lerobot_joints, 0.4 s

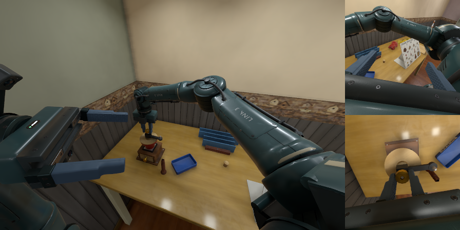R joints 99 11 -119 52 -65 74 72, 606 -111 200, 1 1 -100, -59 -80 -2, 28. L joints 40 -8 -6 133 87 -105 172, 290 -13 468, -14 -97 -22, -99 15 -2, 110. Torso joints 464. Base. Camera 111 -36 612, 77 -34 -54, -41 -91 0
{"right_j1.pos": 99.1, "right_j2.pos": 10.7, "right_j3.pos": -118.9, "right_j4.pos": 51.9, "right_j5.pos": -65.4, "right_j6.pos": 74.0, "right_j7.pos": 72.1, "right_grip.pos": 25, "left_j1.pos": 40.4, "left_j2.pos": -7.9, "left_j3.pos": -5.7, "left_j4.pos": 132.6, "left_j5.pos": 87.0, "left_j6.pos": -104.7, "left_j7.pos": 172.4, "left_grip.pos": 100, "t1.pos": 463.7, "forward.pos": 0.0, "left.pos": 0.0, "turn_left.pos": 0.0}

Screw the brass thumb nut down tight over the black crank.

{"right_j1.pos": 100.4, "right_j2.pos": 9.6, "right_j3.pos": -122.8, "right_j4.pos": 51.4, "right_j5.pos": -61.7, "right_j6.pos": 72.8, "right_j7.pos": 122.7, "right_grip.pos": 23, "left_j1.pos": 40.5, "left_j2.pos": -7.9, "left_j3.pos": -5.8, "left_j4.pos": 132.6, "left_j5.pos": 87.0, "left_j6.pos": -104.7, "left_j7.pos": 172.4, "left_grip.pos": 100, "t1.pos": 463.7, "forward.pos": 0.0, "left.pos": 0.1, "turn_left.pos": 0.0}
